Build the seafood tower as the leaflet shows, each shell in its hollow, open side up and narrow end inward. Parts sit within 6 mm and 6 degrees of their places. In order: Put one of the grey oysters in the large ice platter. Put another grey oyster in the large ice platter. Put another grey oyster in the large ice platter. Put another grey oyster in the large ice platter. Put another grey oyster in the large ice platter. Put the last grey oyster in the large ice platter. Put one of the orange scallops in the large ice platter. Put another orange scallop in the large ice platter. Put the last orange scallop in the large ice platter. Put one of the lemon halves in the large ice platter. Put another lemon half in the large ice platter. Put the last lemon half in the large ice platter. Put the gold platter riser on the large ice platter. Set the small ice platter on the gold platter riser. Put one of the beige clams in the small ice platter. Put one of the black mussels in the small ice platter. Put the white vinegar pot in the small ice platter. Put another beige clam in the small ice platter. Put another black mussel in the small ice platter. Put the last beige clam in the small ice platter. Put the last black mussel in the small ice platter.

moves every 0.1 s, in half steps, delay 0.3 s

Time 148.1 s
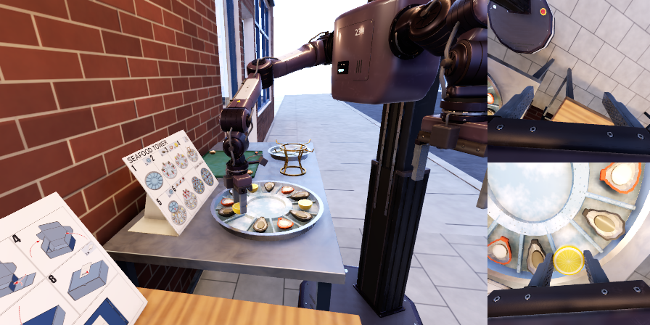C519 R491606432500600500542500409047e517501492 L589554355500600500525500403110e644433360

R501510503502500501508
R502502501
hold
hold
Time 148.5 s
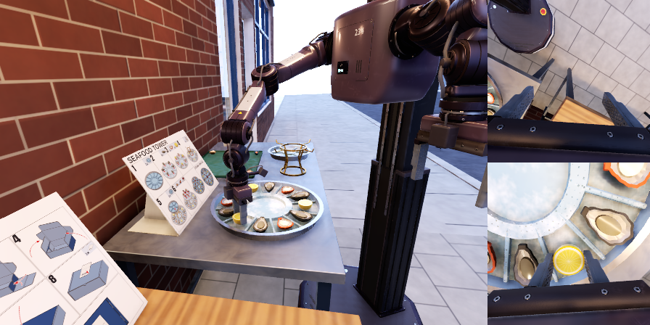C519 R491614432500600500542500409047e519505489 L589554355500600500525500403110e644433360

hold
hold
hold
hold
hold
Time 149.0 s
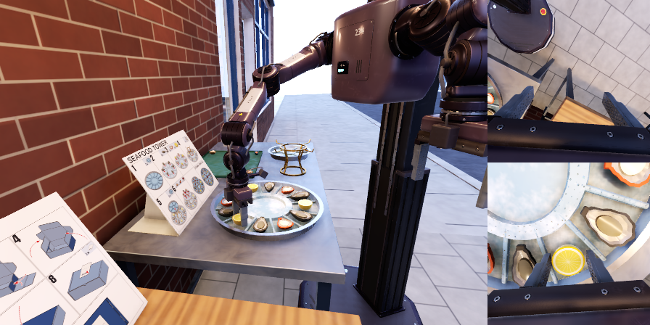C519 R491614432500600500542500409055e520505489 L589554355500600500525500403110e644433360

R502498505
R501498507
hold
R503498504
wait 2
R501486503
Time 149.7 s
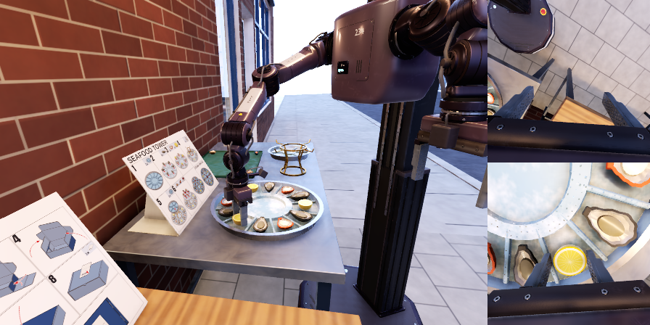C519 R491614433500600500542500409055e519505489 L589554355500600500525500403110e644433360

R503472504498500499482
R506456512498498499500
R509444524500496500500e474462536
R520448547500490500500e470458559
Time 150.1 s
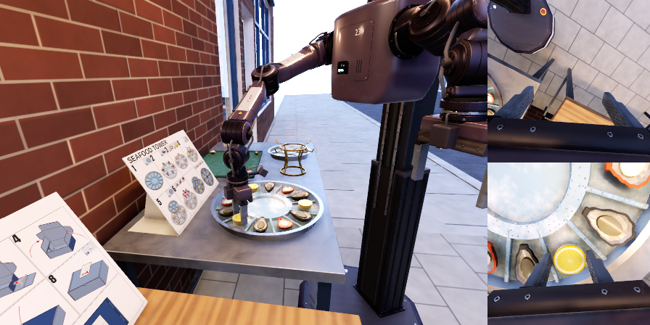C519 R491611433500600500542500409055e518503491 L589554355500600500525500403110e644433360

R531462575500484500500e471466584
R538470593500480500500e477470600
R543470605501476498500e486470609
R545470610501476498500e495468608
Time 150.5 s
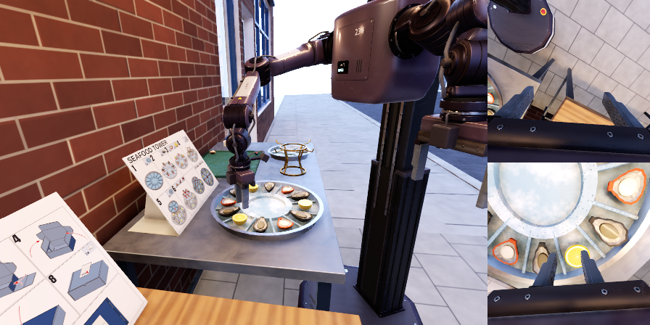C519 R496600445499600500550500413037e511495506 L589554355500600500525500403110e644433359

R546470608501476498500e504466604
R546470608501476498500e514470602
R546470608500476500500e524468604
R545470610500476500500
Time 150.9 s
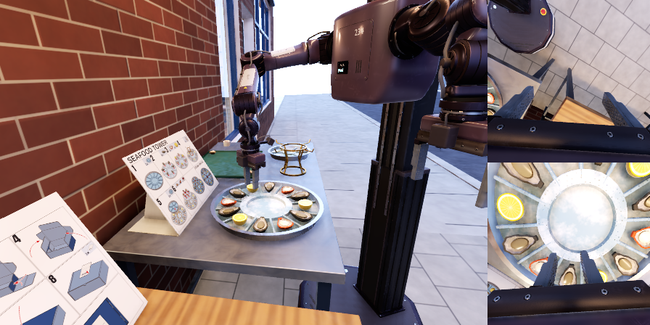C519 R504594466500600500563500423037e510488530 L589554355500600500525500403110e644433360

R545470610501476498500
R545472610501476498500
R546472608501476498500
R546472608500476500500
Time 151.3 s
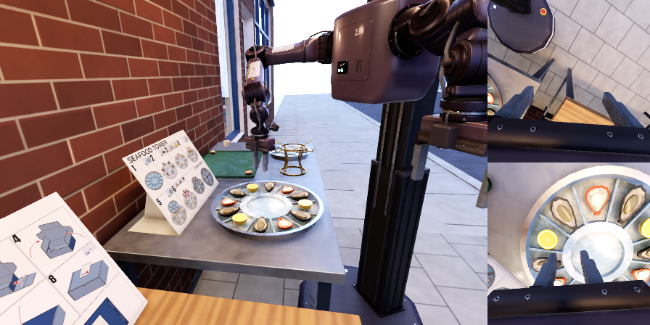C519 R514587490500600499577500436037e518481555 L589554355500600500525500403110e644433359

R546472608500476500500
R545476610502476501500
R544482612503476499500
R547486611501476498500
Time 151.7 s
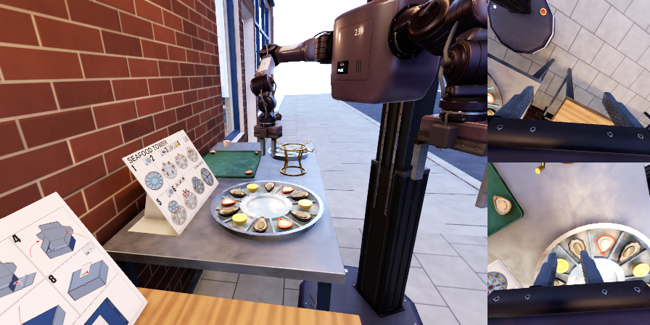C519 R524581514500600499587499451037e539479579 L589554355500600500525500403110e644433359

R548486609500476500500e669510540
R545486601500478500500e646494514
R539488591503480499500e618484503
R528490575502482501500e589484494 Le498500499
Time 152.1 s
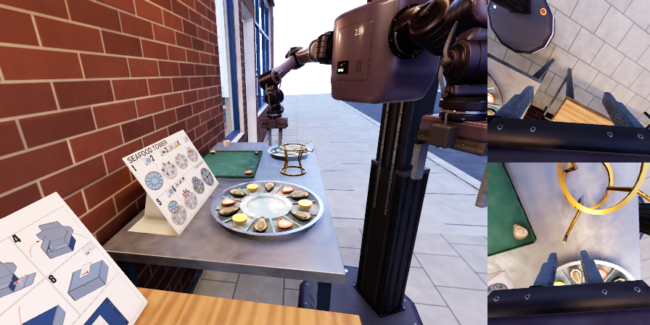C519 R533577538500600499595499468037e575482593 L589554355500600500525500403110e644433359

R524494558502486501500e568486492
R517496539502492501500
R509496524500496500500
R506498512
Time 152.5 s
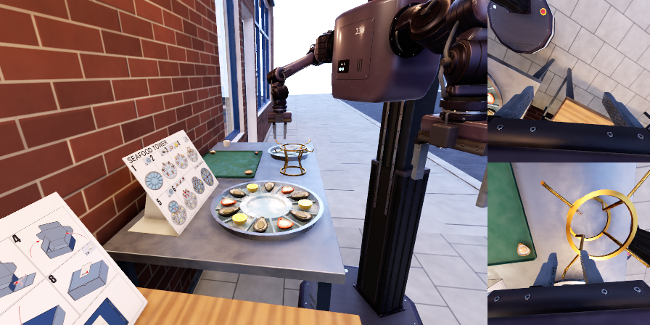C519 R541575555500600500598500482037e597479592 L589554355500600500525500403110e644433359

hold
hold
hold
hold
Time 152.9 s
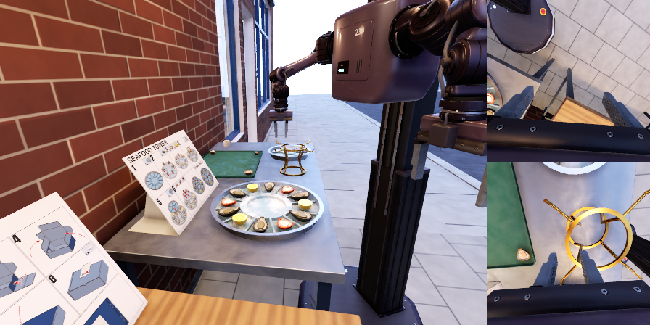C519 R541575558501600500599499483037e601478592 L589554355500600500525500403110e644433359

R503500499
R502500496
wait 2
R502500501
hold
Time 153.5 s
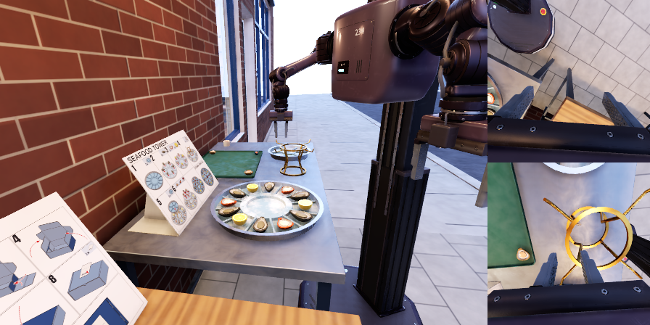C519 R541575558501600500599499483037e600478592 L589554355500600500525500403110e644433359

R502504501
R502514501500498500500
R502532501
R499550502501498503500
R499558502501498503500e471508504 Le500498500
R500556500500498500500e470512503
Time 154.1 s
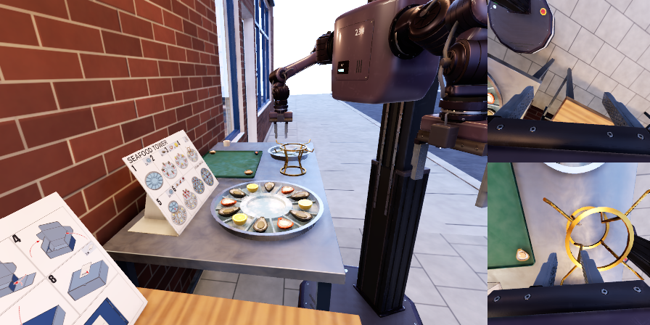C519 R541579558501600500599499484037e598478592 L589554355500600500525500403110e644433359

R500546500e471508504
R500530500e480504504
R502514501e488498501
Re499498502
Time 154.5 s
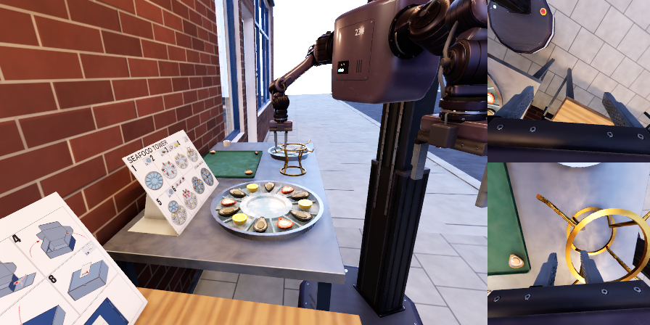C519 R541590558501600500599499485037e591480593 L589554355500600500525500403110e644433359

hold
hold
R503500499500500500464
hold
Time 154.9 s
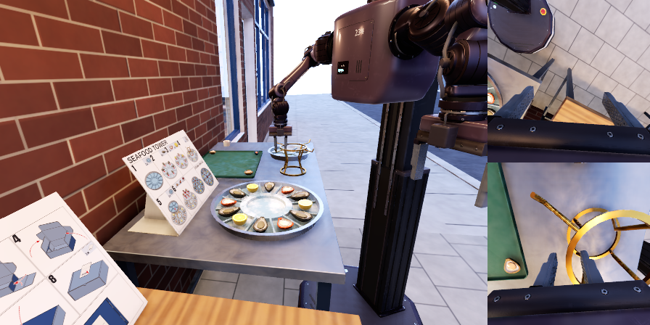C519 R541593558500600500599500485037e590480593 L589554355500600500525500403110e644433359

hold
R502498501
hold
hold
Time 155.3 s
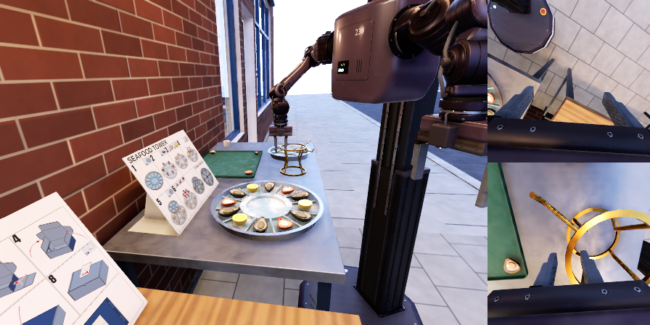C519 R541593558500600500599500485033e590480593 L589554355500600500525500403110e644433359

hold
hold
R502496501
R502488501
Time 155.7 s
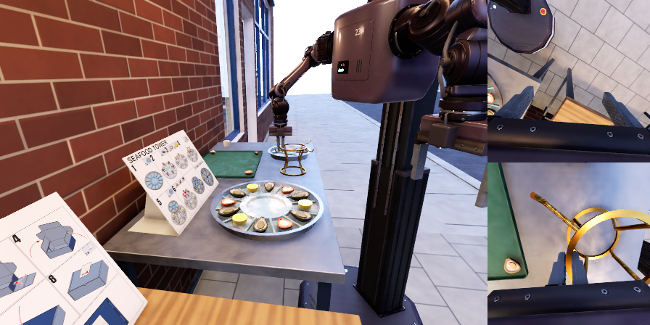C519 R541593558500600500599500485008e590480593 L589554355500600500525500403110e644433359

R501474498
R504458497
R503448499
R503450499
R503464499
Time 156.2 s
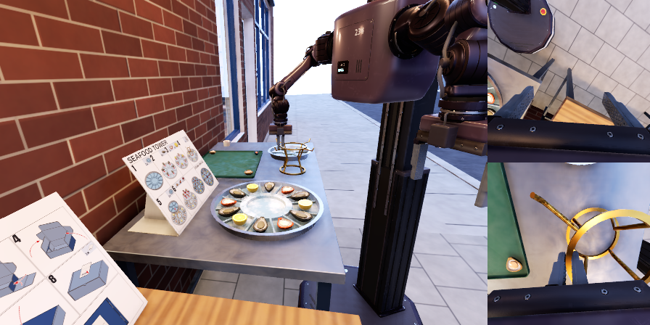C519 R541589558500600500599500485008e593479593 L589554356500600500525500403110e644433359

R502476501
R502486501e510508498
Re504508500
hold
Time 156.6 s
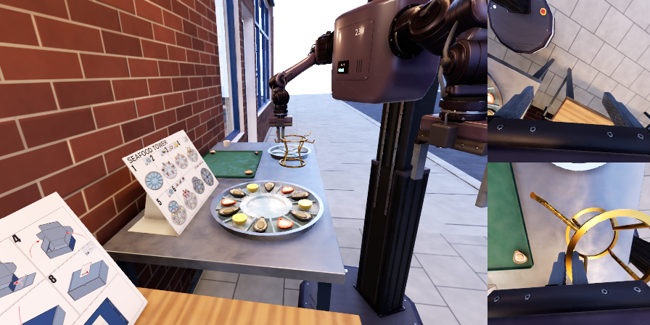C519 R541580558500600500599500485008e598478592 L589554355500600500525500403110e644433359

hold
R498496490
R493496477499500497500
R482496454
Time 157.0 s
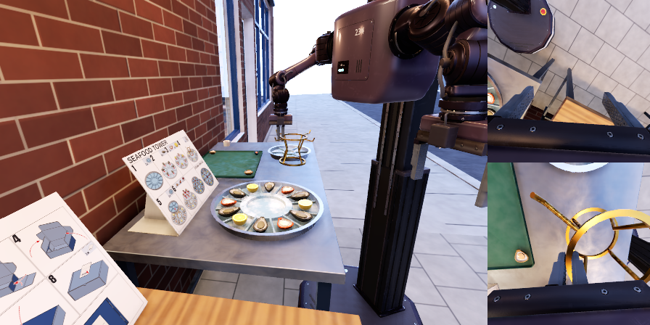C519 R541579558500600500599500485008e598479592 L589554355500600500525500403110e644433359

R472494433
R463494418501500498500
R460494408499500497500
R459494405499502497500
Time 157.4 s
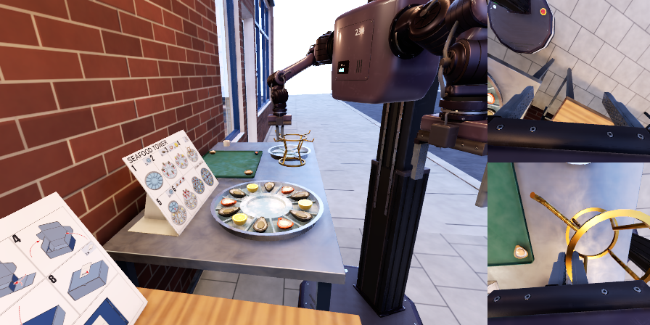C519 R537579548501600500599499485008e586480593 L589554356500600500525500403110e644433359

R461494404
R463494405
R462496407e381500439
R460496406498502499500e388494427
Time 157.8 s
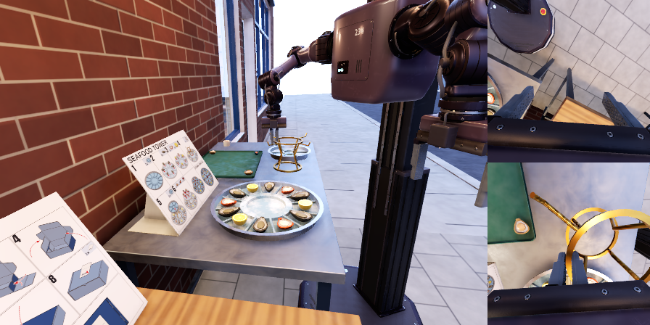C519 R528578530502600500599498484008e557481589 L589554355500600500525500403110e644433359

R459496405
R460496406
R460498406499500497500
R460498406499502497500
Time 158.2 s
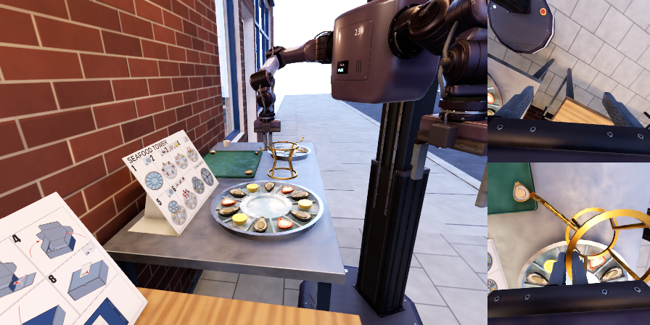C519 R519578509502600500599498483008e532481573 L589554355500600500525500403110e644433359

R460496406
R460496406
R461496409
R464498417498502499500e470502413
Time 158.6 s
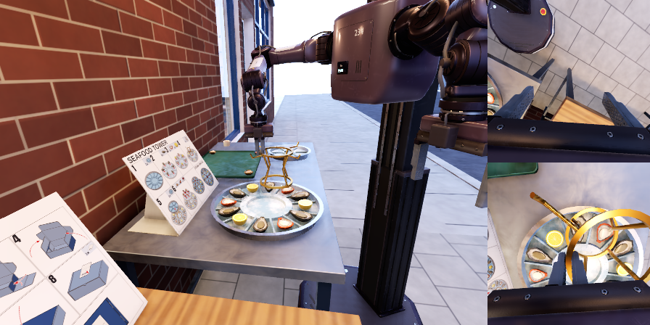C519 R510578488503600500598497482008e517482553 L589554355500600500525500403110e644433360

R470504428e478500421
R478520452
R489534477
R497536492
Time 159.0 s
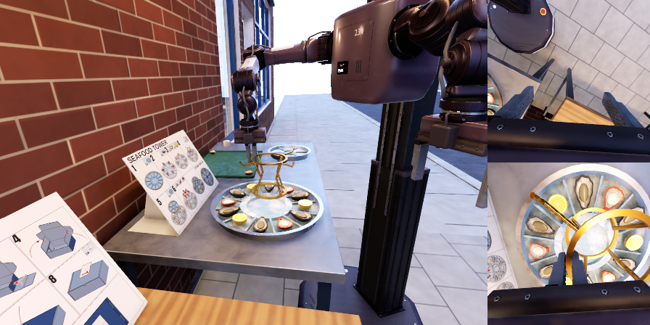C519 R501578468503600499598497481008e510483534 L589554355500600500525500403110e644433360

R502532501
R503524504
R503518504500500500518
R502510501
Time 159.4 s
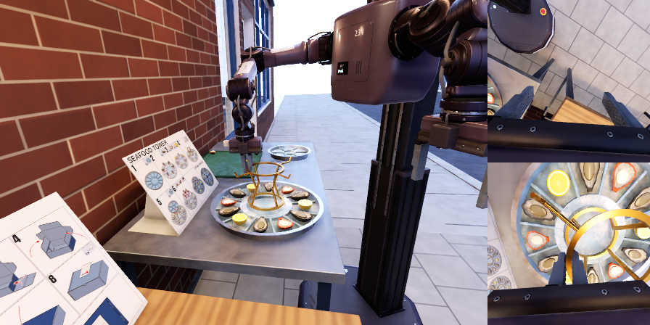C519 R499587462503600499598497481008e509487529 L589554355500600500525500403110e644433360

hold
hold
hold
hold
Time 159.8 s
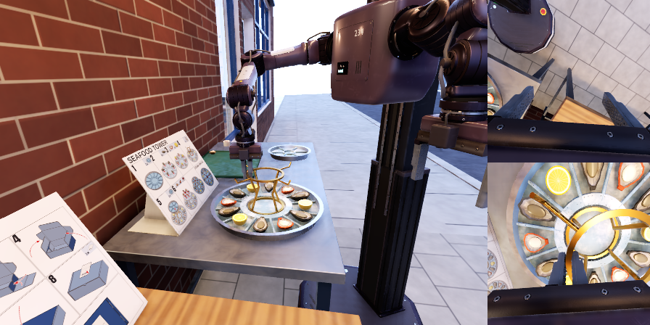C519 R499589462503600499598497481012e510489528 L589554355500600500525500403110e644433360

hold
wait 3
R502498505
hold
R500498504
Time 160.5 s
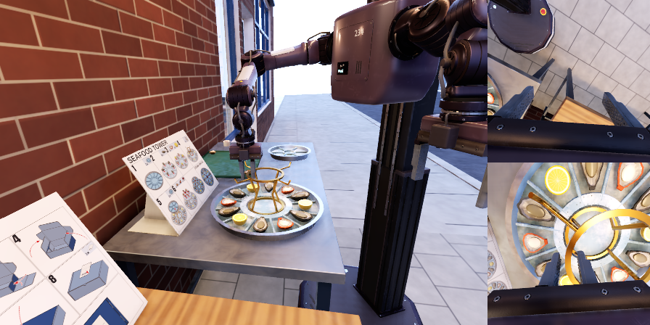C519 R499590462503600499598497481026e510489529 L589554355500600500525500403110e644433360

hold
hold
R502486501
R503472504500500500540
R504452511501500503540
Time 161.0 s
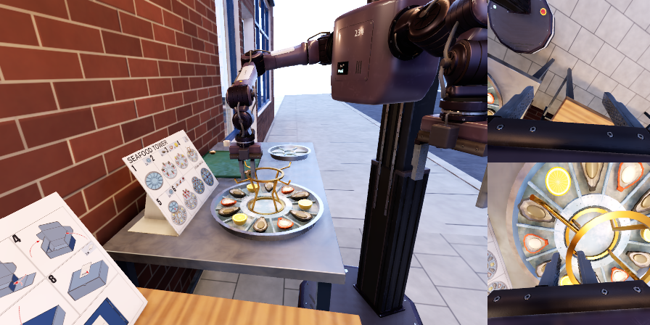C519 R499589463503600499598497481026e510489529 L589554355500600500525500403110e644433360

R508436520502498505540
R514444535501496503540
R522464552499494502540e510464549
R525482560500494500540e514462549
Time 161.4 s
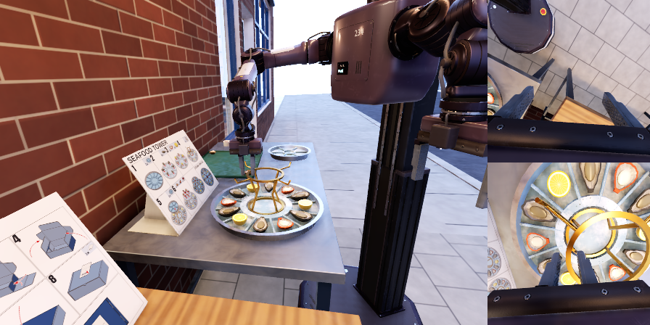C519 R499580465501600500598499482033e510484533 L589554355500600500525500403110e644433360

R525494563500494500535e517476548
R532500577500492500500
R539498596500490500500
R544500607500488500500
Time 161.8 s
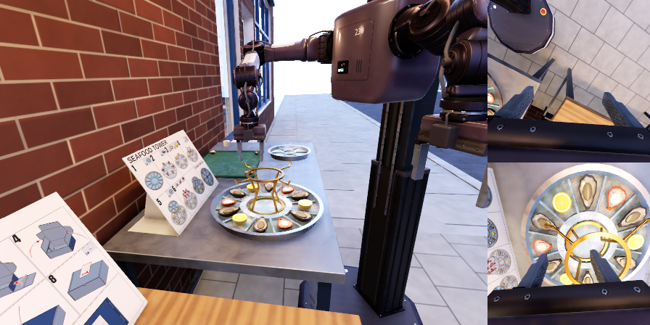C519 R504575477500600500599500486088e513477544 L589554355500600500525500403110e644433359

R546504608500488500500
R540506597501490498500
R535508581501492498500
R525508559500494500500
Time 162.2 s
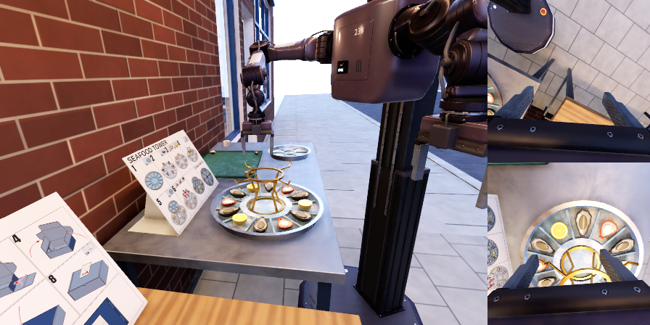C519 R512575496500600500600500494097e525477566 L589554355500600500525500403110e644433359

R521508545500496500500
R520510547502494501500
R524512556502494501500
R533516575500492500500
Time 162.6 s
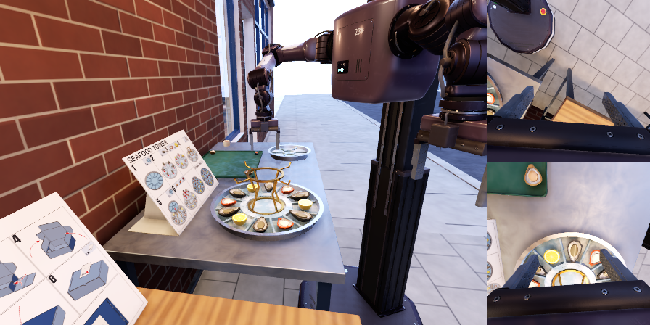C519 R519577513500600499600500500097e538479578 L589554355500600500525500403110e644433359

R540520594500490500500
R544522607500490500500
R547524611500488500500
R547524611500488500500e634502517
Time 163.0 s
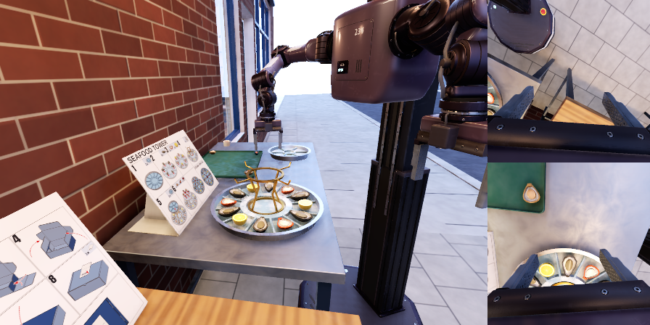C519 R525580529500600500600500506097e557481589 L589554355500600500525500403110e644433359

R545524610502488501500e625500506
R545522610502488501500e610496492
R547522611500486500500e591486490
R548524609500486500500e572484488
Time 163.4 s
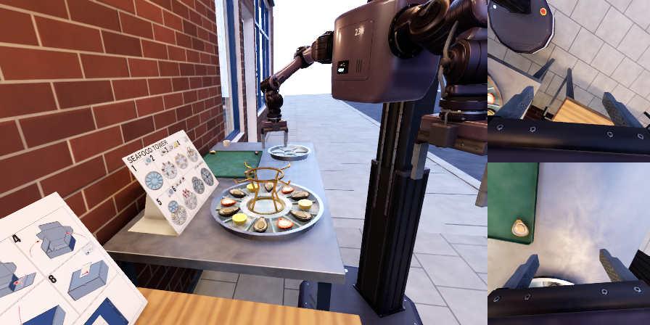C519 R535586554500600500599500515097e587481593 L589554356500600500525500403110e644433359

R547522611500488500500e557486487
R545522610500488500500e541484488
R548524609502488501500e526490492
R545522610502488501500e513490495
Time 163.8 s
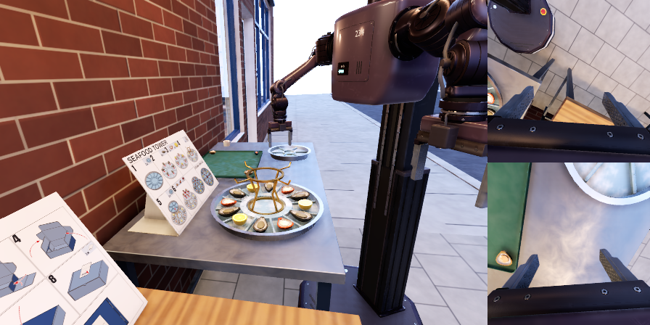C519 R545591579500600499597500524097e604478591 L589554355500600500525500403110e644433359

R545520610500488500500e503494499
R544520603500488500500e495498502
R540518594502490501500e489500504
R532514577502492501500e487502505
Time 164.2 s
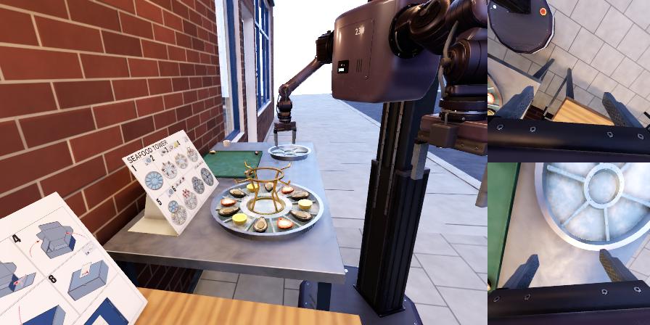C519 R555596604500600499594500533097e607476590 L589554355500600500525500403110e644433359

R525510560502492501500e485508504
R517508539
R509504522500498500500
R506500510
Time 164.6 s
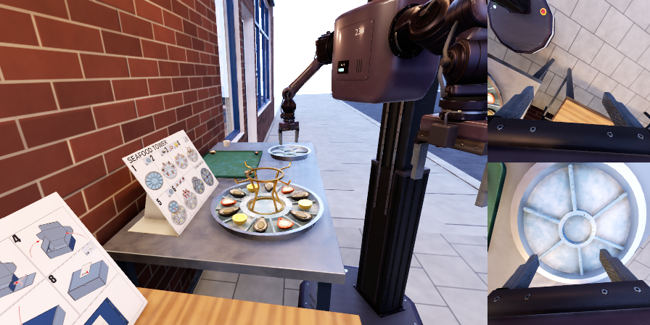C519 R563600621500600500592500540097e605477590 L589554356500600500525500403110e644433359

hold
hold
hold
hold
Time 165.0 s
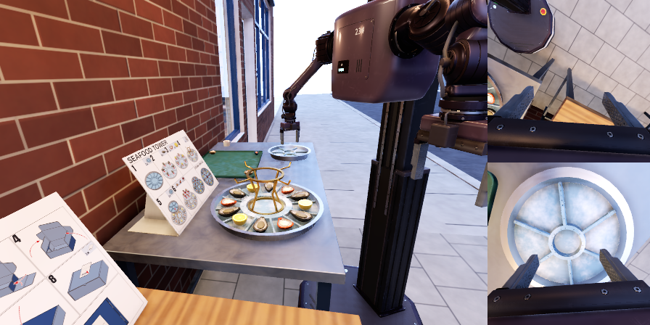C519 R564601625500600500591500541097e603477591 L589554356500600500525500403110e644433359

R502498496
R501498494
hold
R501500498
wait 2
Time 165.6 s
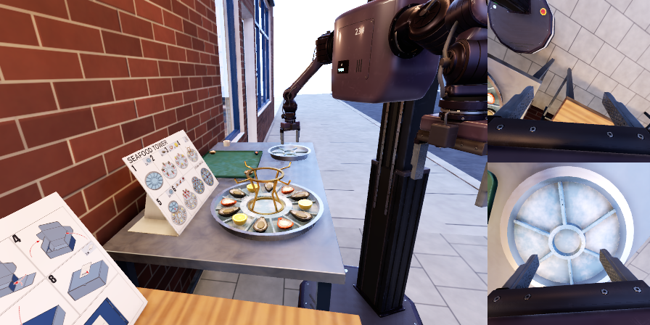C519 R564601624500600500591500541097e604477591 L589554356500600500525500403110e644433359

R500506500
R500516500
R497532501502498501500
R495548502
R497548501
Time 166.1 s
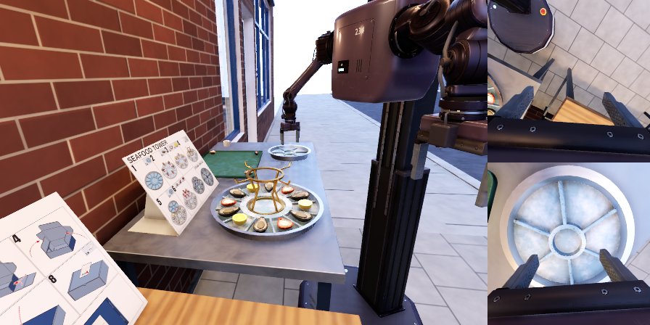C519 R564603624500600500591500541097e602478591 L589554356500600500525500403110e644433359

R497536505502500501500e501546498
R501528503e533568487
R504522495500500500500e532560484
R503514495e513536491
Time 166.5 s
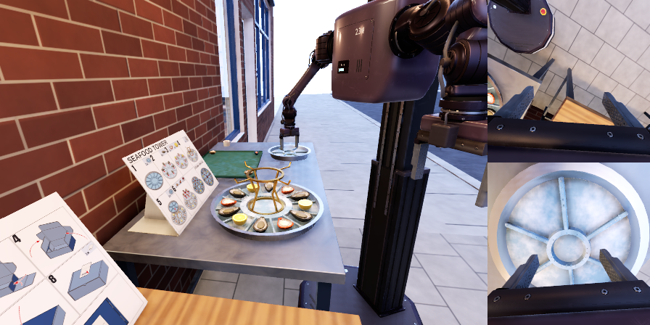C519 R563612625500600500591500542097e599486592 L589554356500600500525500403110e644433359

R501506498e501518498
hold
hold
R501498498500500500460
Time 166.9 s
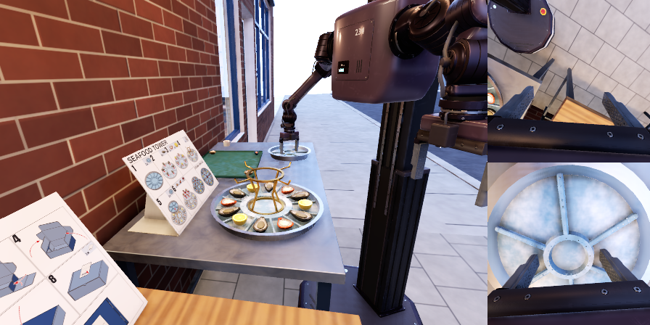C519 R563616625500600500591500542097e603495589 L590554356500600500525500403110e644433359

R501498498500500500460
R501498498500500500460
hold
R502498501500500500460
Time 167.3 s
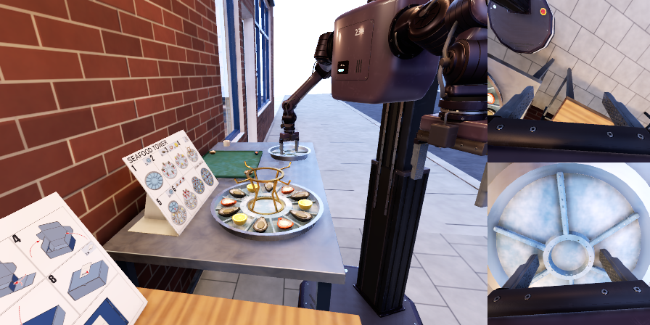C519 R563616625500600500591500542097e603494589 L589554356500600500525500403110e644433359

R500498500500500500490
R500496500500500500490
R500488500500500500490
R500476500
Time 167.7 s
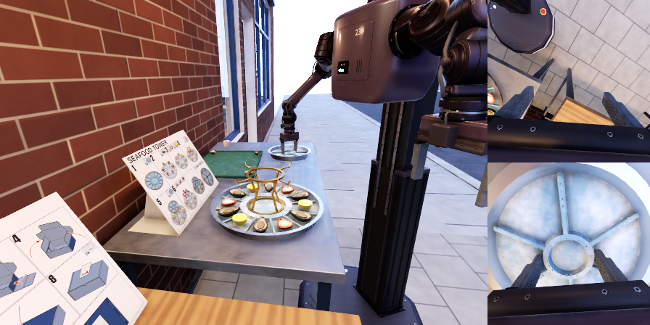C519 R563616625500600500591500542080e603494589 L589554356500600500525500403110e644433359

R501458498
R502442496
R504444497
R504456497
R501470498
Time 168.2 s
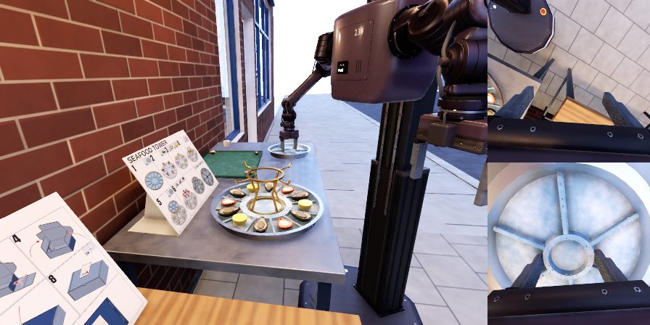C519 R563611625500600500591500542080e606489589 L589554356500600500525500403110e644433359

R500482500e508498497
R500490500
hold
hold
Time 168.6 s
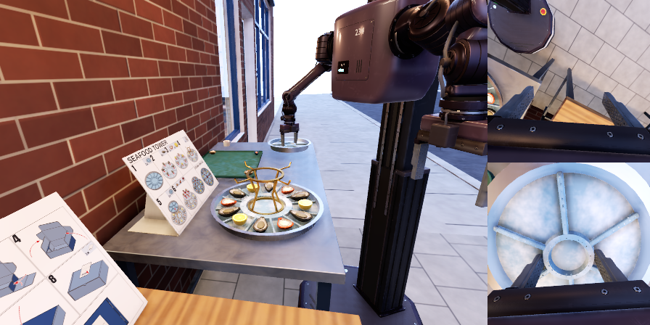C519 R563603625500600500591500542080e608486589 L589554356500600500525500403110e644433359

R500490487
R495486473
R486478451
R480472431
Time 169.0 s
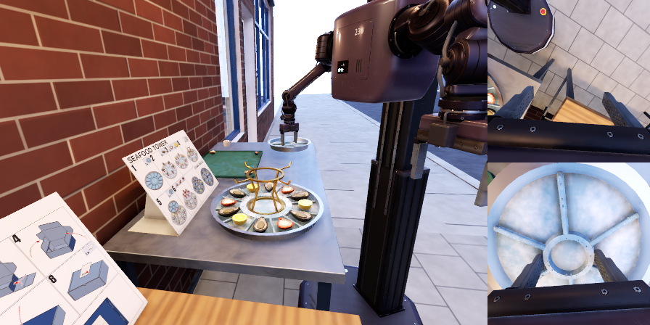C519 R563603625500600500591500542080e609486589 L589554356500600500525500403110e644433359

R476468411499502502500e530496488
R476466402e526502488
R471464402e517498492
R471464402500502500500e505496498
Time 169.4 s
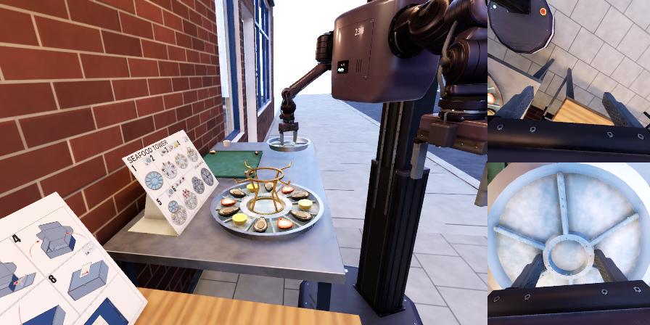C519 R559598610500600500591500541080e614484587 L589554356500600500525500403110e644433359

R474466401
R471466402499500502500e492502503
R471466402e486506507
R472464400e475510510
